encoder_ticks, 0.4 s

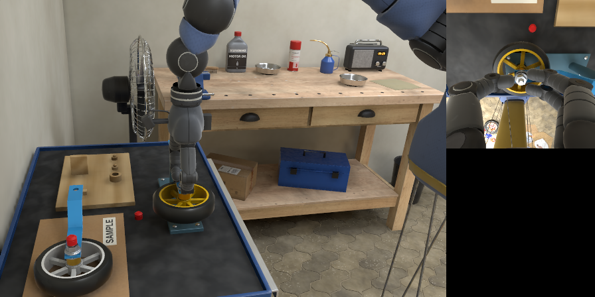R joints 127 23 -136 109 -52 22 -94, 738 -132 92, 0 -1 -100, -10 -99 1, 19, tips 0 -22 159, 15 20 160, -15 20 160. Torso joints 733. Camera 910 666 531, -27 -87 -40, -96 28 5
3493,2307,505,3294,1452,2304,981,19,0,-22,159,15,20,160,-15,20,160,733

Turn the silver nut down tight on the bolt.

3525,2277,448,3300,1519,2320,518,20,0,-22,159,15,19,160,-15,20,160,733
